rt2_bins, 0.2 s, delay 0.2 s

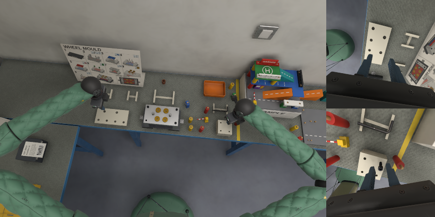R 637 -387 90, -1 0 -100, 40 -92 -1, 28. L 709 308 172, 0 0 -100, 99 -10 0, 42. Base. Camera 280 -7 1248, 35 0 -94, 0 -100 0

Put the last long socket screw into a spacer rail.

0 128 128 128 128 128 128 190 128 128 128 128 128 128 158 128 128 128
